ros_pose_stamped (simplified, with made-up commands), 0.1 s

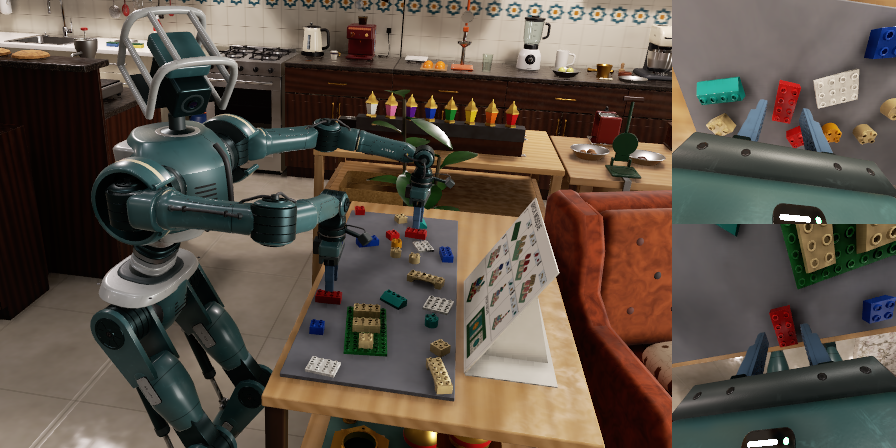R 391 71 66, 1 1 -100, 14 -99 -1, 46. L 521 546 61, -1 0 -100, -1 -100 0, 46. Base. Camera 790 -1253 811, -26 88 -39, 95 30 3
right_pose: {position: {x: 0.3911, y: 0.0714, z: 0.0663}, orientation: {x: -0.997, y: -0.071, z: -0.003, w: 0.004}}
right_gripper: {position: 0.0462}
left_pose: {position: {x: 0.5215, y: 0.5462, z: 0.0611}, orientation: {x: -1.000, y: 0.003, z: 0.003, w: 0.001}}
left_gripper: {position: 0.0463}
base: {forward: 0.0000, left: 0.0000, turn_left: 0.000}

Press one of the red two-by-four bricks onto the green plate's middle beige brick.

right_pose: {position: {x: 0.3871, y: 0.0711, z: 0.0485}, orientation: {x: -0.997, y: -0.075, z: -0.003, w: 0.003}}
left_pose: {position: {x: 0.5185, y: 0.5435, z: 0.0462}, orientation: {x: -1.000, y: 0.003, z: 0.003, w: 0.001}}
base: {forward: 0.0002, left: -0.0001, turn_left: 0.000}
